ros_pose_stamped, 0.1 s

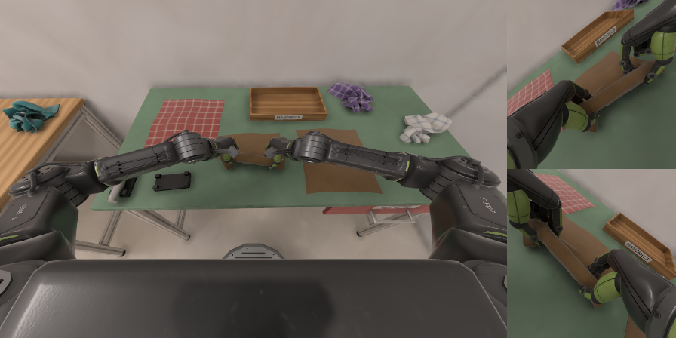R 448 -65 874, -3 21 -98, 96 27 3, 20, tips 22 25 125, 24 63 126, 5 58 125, -10 43 56, -22 42 51. L 446 73 880, -2 -20 -98, -97 26 -3, 0, tips 19 -40 122, 23 -61 126, 4 -43 119, -10 -43 56, -22 -42 51. Base. Head 0 58. Camera 93 0 1389, 53 0 -85, 0 -100 0
right_pose: {position: {x: 0.4480, y: -0.0648, z: 0.8736}, orientation: {x: -0.602, y: -0.792, z: -0.075, w: 0.073}}
right_gripper: {position: 0.0198}
right_thumb: {thumb_x: 0.0219, thumb_y: 0.0254, thumb_z: 0.1252}
right_index: {index_x: 0.0237, index_y: 0.0627, index_z: 0.1260}
right_middle: {middle_x: 0.0053, middle_y: 0.0577, middle_z: 0.1253}
right_ring: {ring_x: -0.0100, ring_y: 0.0433, ring_z: 0.0558}
right_little: {little_x: -0.0219, little_y: 0.0419, little_z: 0.0510}
left_pose: {position: {x: 0.4460, y: 0.0731, z: 0.8802}, orientation: {x: 0.604, y: -0.790, z: 0.073, w: 0.071}}
left_gripper: {position: 0.0000}
left_thumb: {thumb_x: 0.0192, thumb_y: -0.0404, thumb_z: 0.1222}
left_index: {index_x: 0.0231, index_y: -0.0613, index_z: 0.1262}
left_middle: {middle_x: 0.0045, middle_y: -0.0433, middle_z: 0.1195}
left_ring: {ring_x: -0.0104, ring_y: -0.0430, ring_z: 0.0558}
left_little: {little_x: -0.0219, little_y: -0.0416, little_z: 0.0511}
base: {forward: 0.0000, left: 0.0000, turn_left: 0.000}
head: {pan: 0.000, tilt: 1.012}

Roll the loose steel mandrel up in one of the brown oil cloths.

right_pose: {position: {x: 0.4476, y: -0.0647, z: 0.8813}, orientation: {x: -0.600, y: -0.793, z: -0.076, w: 0.075}}
right_gripper: {position: 0.0050}
right_thumb: {thumb_x: 0.0195, thumb_y: 0.0611, thumb_z: 0.1118}
right_index: {index_x: 0.0214, index_y: 0.0452, index_z: 0.1200}
right_middle: {middle_x: 0.0051, middle_y: 0.0424, middle_z: 0.1177}
right_ring: {ring_x: -0.0101, ring_y: 0.0435, ring_z: 0.0556}
right_little: {little_x: -0.0214, little_y: 0.0416, little_z: 0.0514}
left_pose: {position: {x: 0.4457, y: 0.0735, z: 0.8811}, orientation: {x: 0.603, y: -0.791, z: 0.073, w: 0.071}}
left_thumb: {thumb_x: 0.0188, thumb_y: -0.0620, thumb_z: 0.1118}
left_index: {index_x: 0.0211, index_y: -0.0425, index_z: 0.1187}
left_middle: {middle_x: 0.0051, middle_y: -0.0419, middle_z: 0.1187}
left_ring: {ring_x: -0.0107, ring_y: -0.0433, ring_z: 0.0556}
left_little: {little_x: -0.0214, little_y: -0.0416, little_z: 0.0511}
base: {forward: -0.0002, left: -0.0002, turn_left: 0.000}
